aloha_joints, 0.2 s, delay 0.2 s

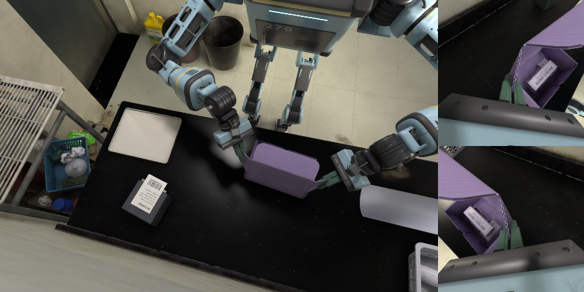R joints 82 33 -59 110 50 -68 17, 562 -56 138, 47 48 -74, 74 -67 4, 2. L joints 107 57 -89 104 88 -41 -13, 579 196 138, 39 -55 -74, -84 -55 -4, 2. Torso joints 389. Base. Camera 845 -9 941, -35 -16 -92, -28 96 -5
[1.862, 0.995, -1.554, 1.818, 1.542, -0.718, -0.234, 0.02, 1.431, 0.577, -1.032, 1.922, 0.875, -1.181, 0.292, 0.02, 0.389, 0.000, 0.000, 0.000]

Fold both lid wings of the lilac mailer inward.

[1.636, 0.958, -1.327, 2.047, 0.861, -0.953, 0.633, 0.00, 1.375, 0.428, -1.065, 2.006, 0.449, -1.471, 0.826, 0.00, 0.389, 0.000, 0.000, 0.000]
